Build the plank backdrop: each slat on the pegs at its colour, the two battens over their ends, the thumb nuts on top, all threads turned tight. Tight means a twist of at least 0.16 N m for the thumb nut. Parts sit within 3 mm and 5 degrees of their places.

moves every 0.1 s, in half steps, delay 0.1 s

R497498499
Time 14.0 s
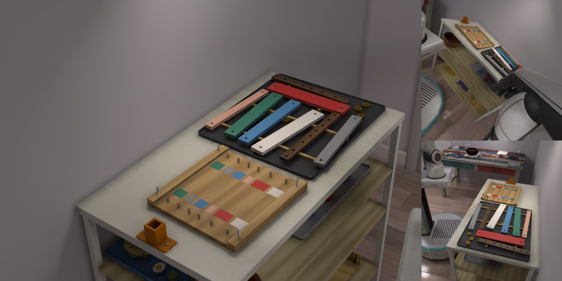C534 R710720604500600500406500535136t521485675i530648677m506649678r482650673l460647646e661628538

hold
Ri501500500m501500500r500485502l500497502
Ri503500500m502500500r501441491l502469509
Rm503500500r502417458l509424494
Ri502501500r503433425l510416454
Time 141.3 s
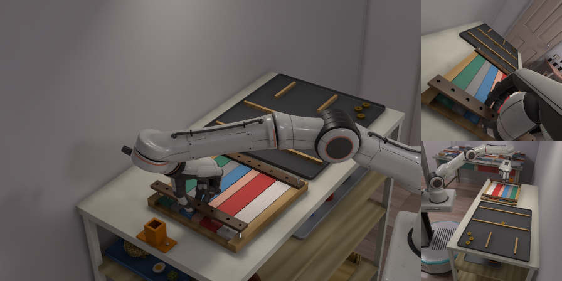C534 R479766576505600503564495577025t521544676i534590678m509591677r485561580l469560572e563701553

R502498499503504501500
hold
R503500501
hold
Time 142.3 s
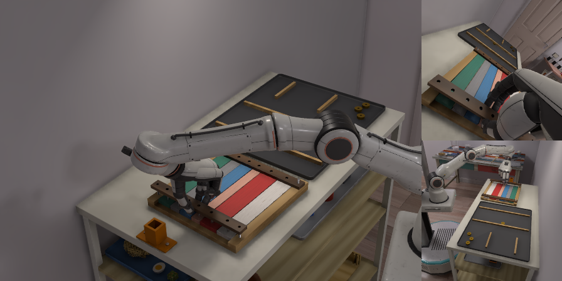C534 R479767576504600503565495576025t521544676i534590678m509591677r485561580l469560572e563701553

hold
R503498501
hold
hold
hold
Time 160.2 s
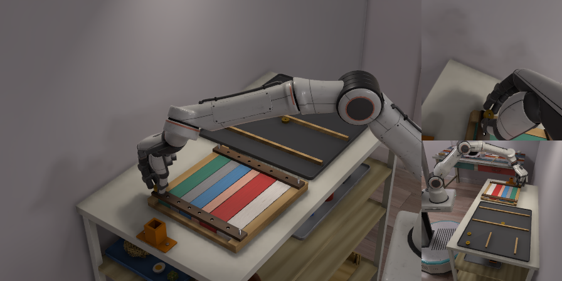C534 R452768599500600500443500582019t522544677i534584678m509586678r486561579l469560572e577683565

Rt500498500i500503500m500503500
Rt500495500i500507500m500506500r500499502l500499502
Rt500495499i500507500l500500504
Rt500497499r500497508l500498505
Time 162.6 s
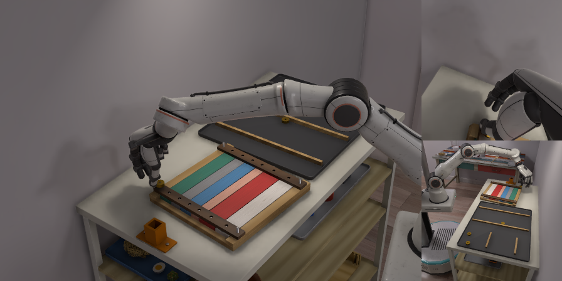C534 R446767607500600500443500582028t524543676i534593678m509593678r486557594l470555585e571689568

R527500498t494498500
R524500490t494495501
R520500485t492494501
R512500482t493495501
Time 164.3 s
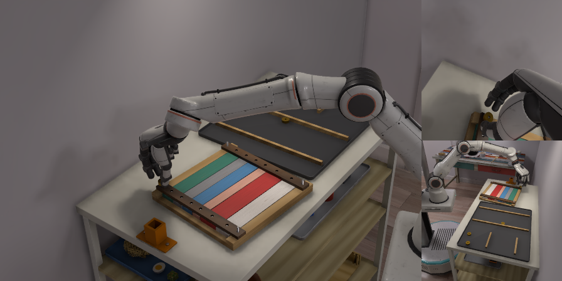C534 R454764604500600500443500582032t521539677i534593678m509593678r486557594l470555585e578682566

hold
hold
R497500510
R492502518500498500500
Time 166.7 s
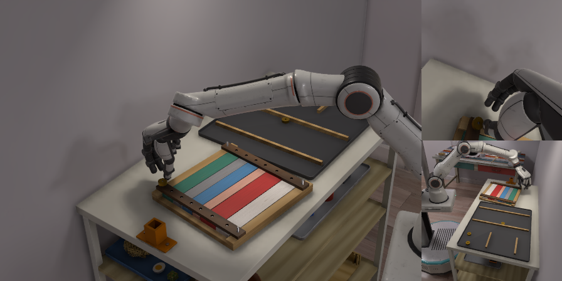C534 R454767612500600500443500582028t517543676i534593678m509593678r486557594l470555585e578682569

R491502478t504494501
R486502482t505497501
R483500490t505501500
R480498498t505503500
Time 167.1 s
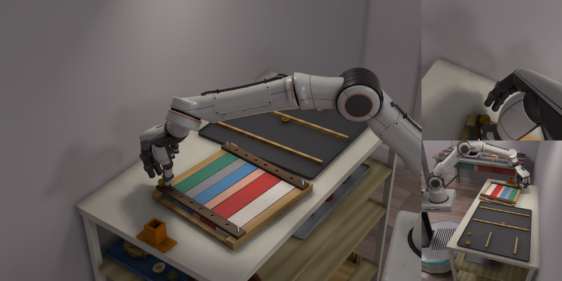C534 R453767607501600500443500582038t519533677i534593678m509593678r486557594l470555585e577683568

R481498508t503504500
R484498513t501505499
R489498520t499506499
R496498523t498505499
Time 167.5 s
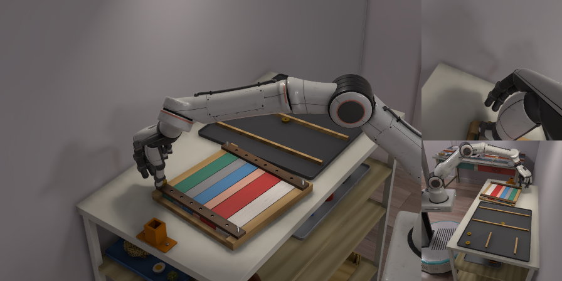C534 R448767608501600500443500582036t524536678i534593678m509593678r486557594l470555585e573688568

R504498524t497505499
R510500524t495505499
R512500519t492506499
Rt489504499
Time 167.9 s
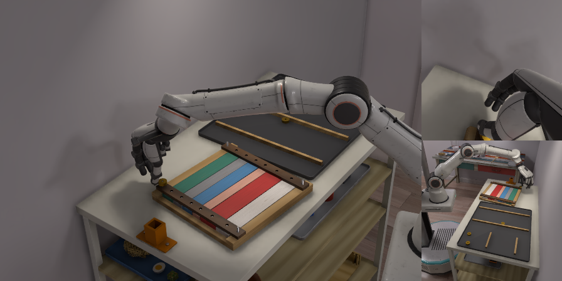C534 R447767612500600500443500582032t529540677i534593678m509593678r486557594l470555585e572689570

Rt489498500
Rt494496500
Rt496495500
R503498501t497494501
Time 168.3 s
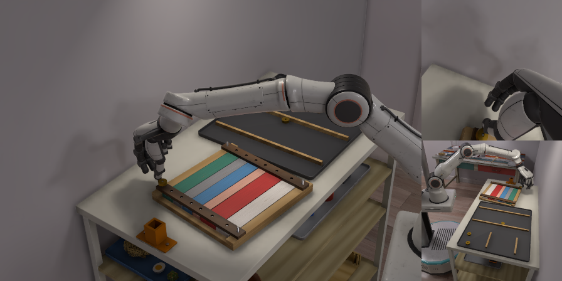C534 R448767613500600500443500582026t519546675i534593678m509593678r486557594l470555585e573688570

Rt498493501
R507500501t499492502
R517500504t500492502
R523500504t500491502
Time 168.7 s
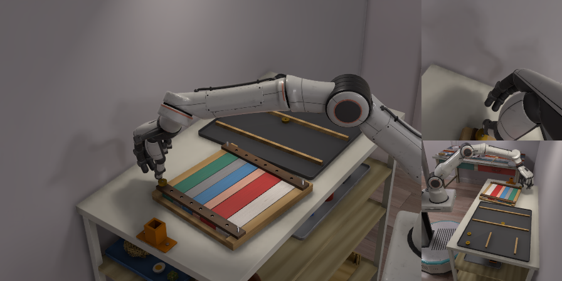C534 R448767614500600501443500582027t519544676i534593678m509593678r486557594l470555585e574687571

R528502499t499490502
R527502491t498488502
R523504482t499487502
R514502477
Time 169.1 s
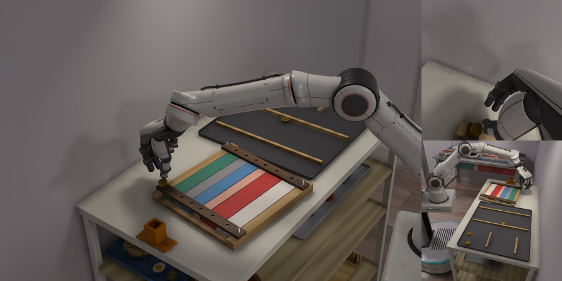C534 R453767614500600501443500582030t519542676i534593678m509593678r486557594l470555585e577684570

R505502474t503492501
R496500476t504496501
R491500478t505499500
R487500484t504503500
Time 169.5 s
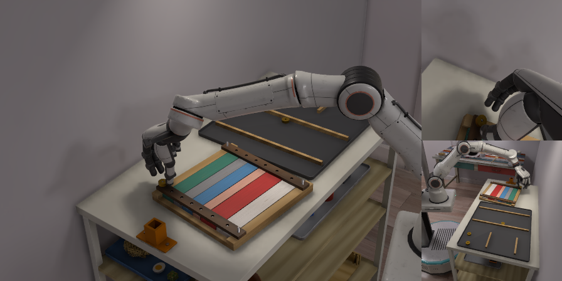C534 R454767609500600500443500582040t519531678i534593678m509593678r486557594l470555585e578682568

R482498492t503505499
R480498499t502506499
R481498508t501507499
R485498515t500508499
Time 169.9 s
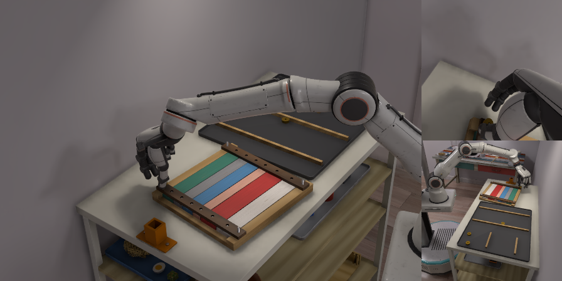C534 R449767607501600500443500582038t523534677i534593678m509593678r486557594l470555585e573687568

R490500523t499508499
R499500524t498506499
R508500525t496505499
R511500521t494504499
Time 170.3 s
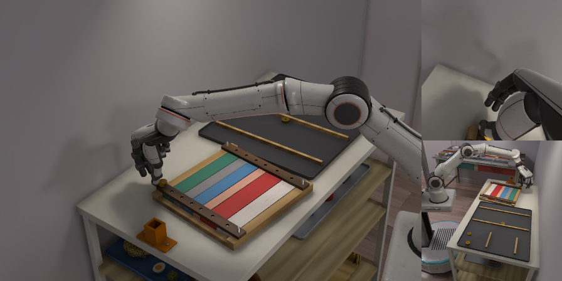C534 R447767610501600500443500582032t527540677i534593678m509593678r486557594l470555585e572689569

R511498515t492501500
Rt493498501
Rt495497501
R503500501t497496501
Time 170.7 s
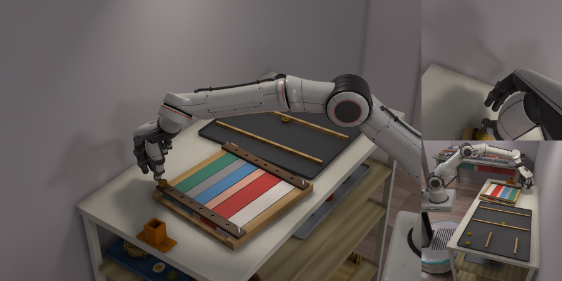C534 R448767613500600500443500582027t521545676i534593678m509593678r486557594l470555585e573688570

Rt497495501
Rt498494501
R507500501t498493500
R517500504t499493500
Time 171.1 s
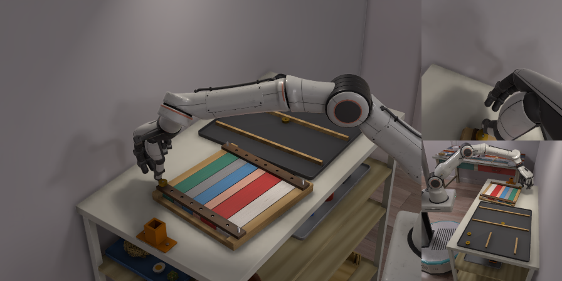C534 R448767613500600500443500582027t520544676i534593678m509593678r486557594l470555585e573688571

R526500505t499492501
R528502499t498490502
R527502491t497489502
R523504482t498487503
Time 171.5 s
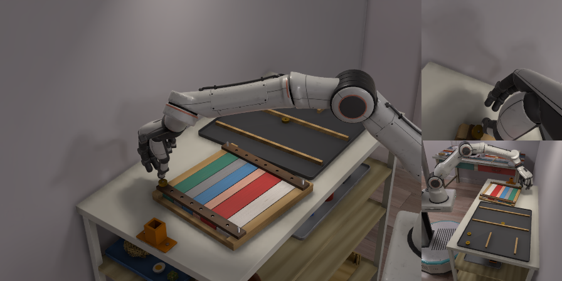C534 R451767614500600501443499582025t521546675i534593678m509593678r486557594l470555585e576685571

R514502477t501488502
R505502474t503491502
R498502475t504495501
R492500480t505500500
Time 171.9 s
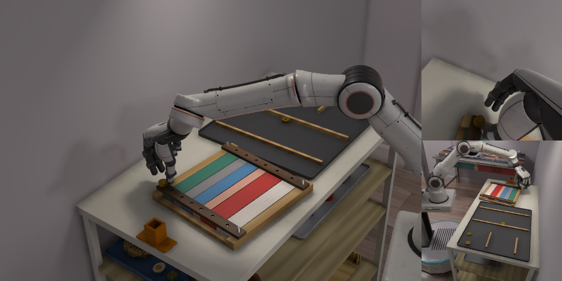C534 R455767610500600500443500582039t517533677i534593678m509593678r486557594l470555585e578682569

R485496485t502505499
R482496492t501507499
R480498499t500507499
R481500508t500506499
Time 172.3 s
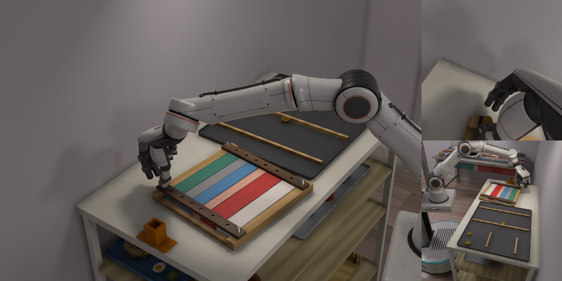C534 R451767607501600501443500582037t521534677i534593678m509593678r486557594l470555585e576684568

R485500517t500507499
R492500523t500508499
R498500527t499508499
R506500526t497507499
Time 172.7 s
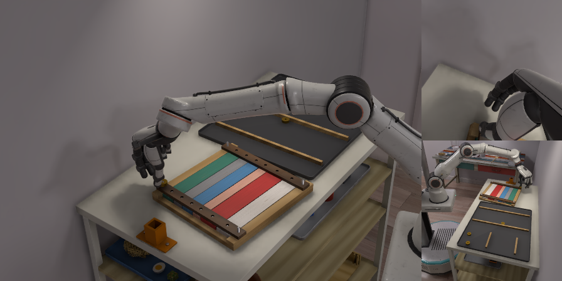C534 R447767609501600500443500582034t524538677i534593678m509593678r486557594l470555585e572688569

R512500523t494506499
R511500517t492502499
Rt492498500
Rt495496500
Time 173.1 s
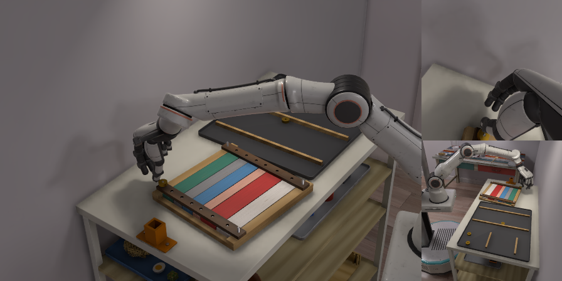C534 R448767613501600500443500582025t522546676i534593678m509593678r486557594l470555585e573688570

Rt496495501
Rt497494501
Rt498492501
Rt498491501
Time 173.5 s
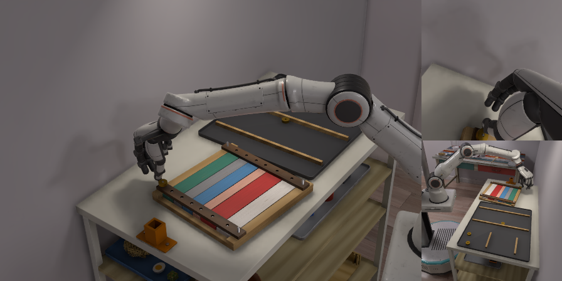C534 R448767613500600500443500582026t520546675i534593678m509593678r486557594l470555585e573688570

R510500503t498491502
R519500505t499490502
R525500503t499489502
R527502498t498488502
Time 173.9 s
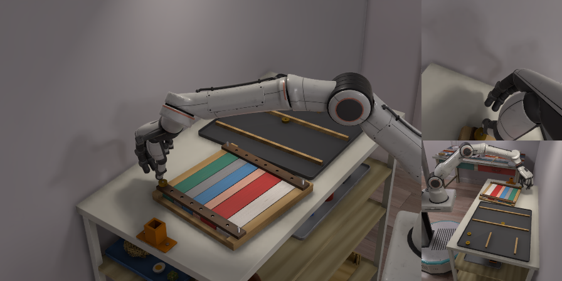C534 R449767614500600501443500582027t521545675i534593678m509593678r486557594l470555585e574687571

R524504490t497487502
R519504484t498487502
R512502478t501490502
R507502475t503492502
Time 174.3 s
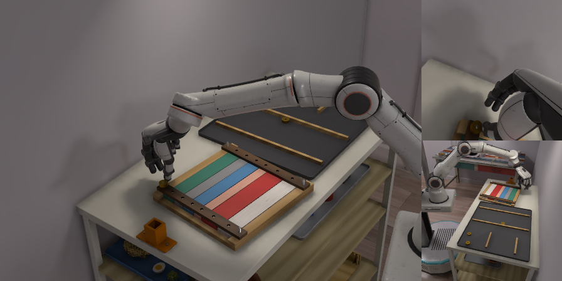C534 R454767613500600500443500582033t517538676i534593678m509593678r486557594l470555585e578683570

R499500477t505496501
R492500480t506500500
R485500485t505504500
R483498490t504506499
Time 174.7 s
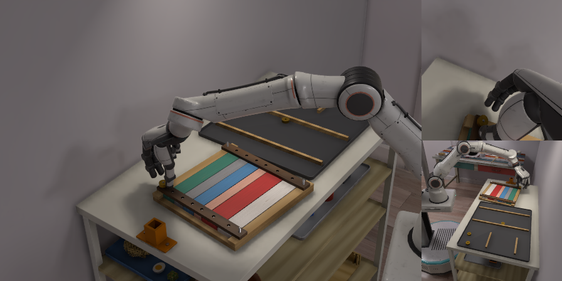C534 R454768608501600501443500582042t520530678i534593678m509593678r486557594l470555585e578683568

R481498497t504508499
R481498506t503510499
R484498513t501510499
R489498520t499510498
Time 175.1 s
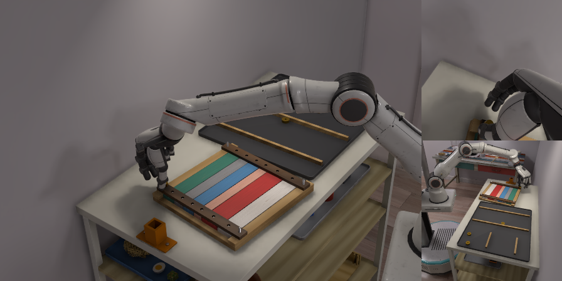C534 R449768607501600500443500582038t524533678i534593678m509593678r486557594l470555585e574686568

R495498524t498508498
R504500524t497506499
R506500519t495503499
R505498513t494501500
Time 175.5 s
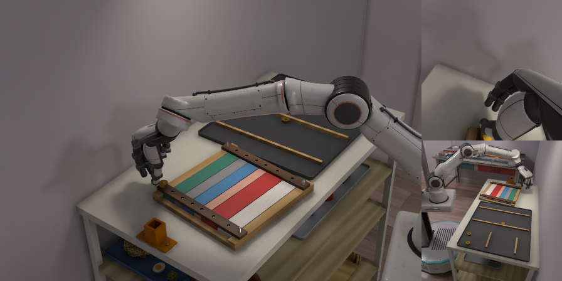C534 R447768611501600500443500582027t525544676i534593678m509593678r486557594l470555585e572689570

Rt496498500
Rt498496501
Rt499496501
Rt499495501
Rt499494501
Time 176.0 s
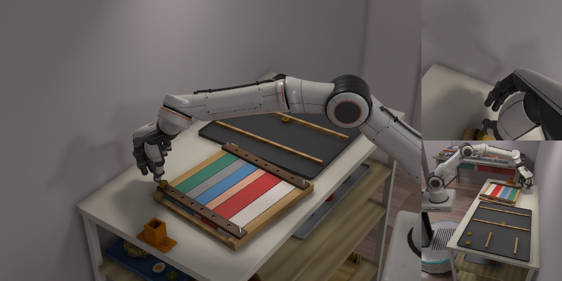C534 R448768612500600501443500582028t521544676i534593678m509593678r486557594l470555585e572689570

R504492498t500494501
R506482498t500493501
R511480491t500493501
R520488481
R526496474t501501500
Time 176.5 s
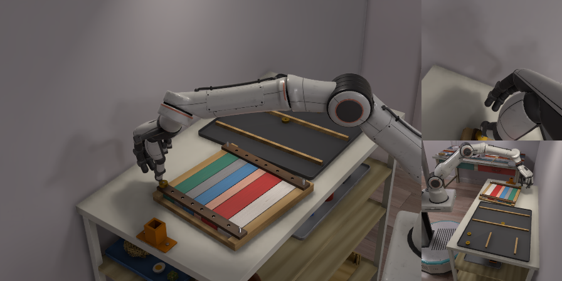C534 R449765611500600500443500582034t521538677i534593678m509593678r486557594l470555585e574687570

R525498472t501503500
R524500475
R522500480
R516498487
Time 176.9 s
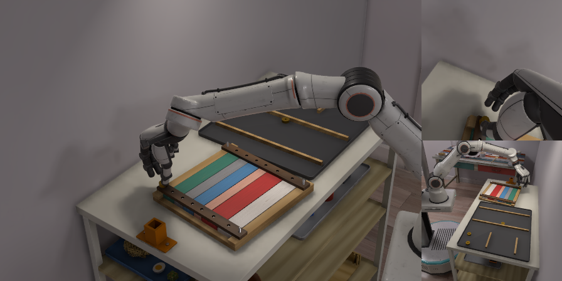C534 R454765605500600501443500582032t521539677i534593678m509593678r486557594l470555585e578682567

hold
hold
Rt500501500
R502498499t500507500i500495500m500494500
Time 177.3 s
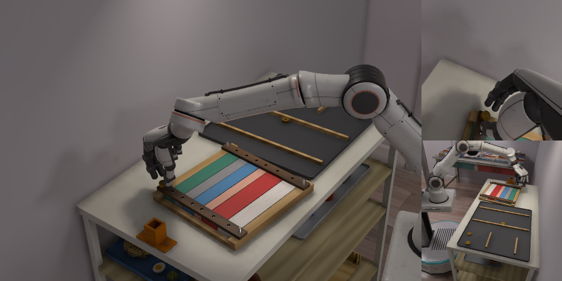C534 R455765604500600501443500582032t521540677i534593678m509593678r486557594l470555585e580680566

R504498498503500501500t500512500i500489500m500488500
R504498498503500503500t500503499i500499500m500499500
R504496498503498503500t500508498i499497499m500497499r500501498l500501498
R502496499501488502500t500503500i500496500m500496500r499500500l500501500
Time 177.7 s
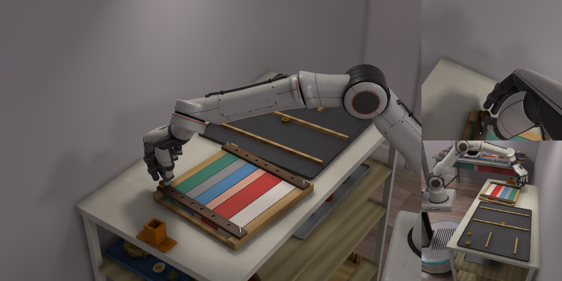C534 R456765603500600502443498582016t521548677i534585678m509585678r486557594l470555585e580680566

R503498501501474502500t500503500i500497500m500496500r499500500l500500499
R503498503500460500500t501507498i500496499m500496498r500501497l500500497
R505498502498448501500t500499500i500501500m499500500r500500501l500499501
R505498502498446501500t500503500i500498500m500498500r501500500l501500501
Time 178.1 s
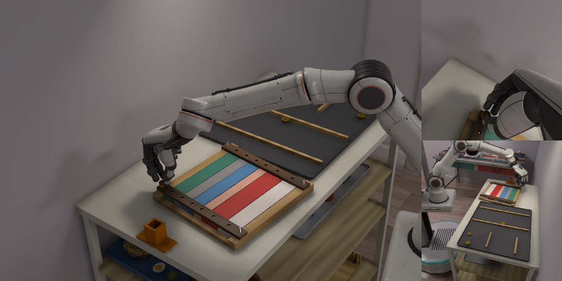C534 R456765603499600503429497570008t522553676i533583677m509582677r486557592l469556583e584677567

R503496503498448501500t500506498i499496499m500496499r500501497l501501498
R503496501496452502500t500498501i500499501m500499501r500500501l501500501
R503496503496454502500t500499500i500501500m500500501r500500502l500500501
R503498503499456503500t499495502i501501501m500502501l500499502
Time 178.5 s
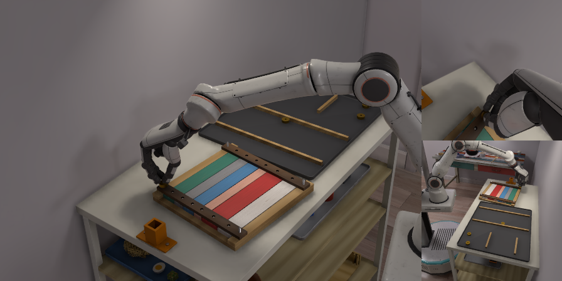C534 R456765603499600502407498537001t522557675i533580677m509579677r486558591l470556582e587675571

R501498502499456503500r500500501
R502498504496456502500
R502496504496454502500t500499500
R503496501496450502500
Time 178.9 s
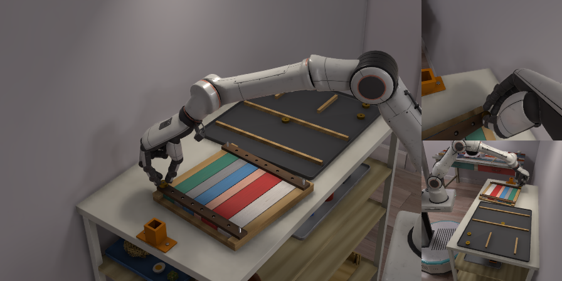C534 R456765604498600501400498504008t521552677i534581678m509581678r486557594l470555584e587676576

R503496501496446502500
R501498502496444502500
R501498502496446500500
R501498502497456499500
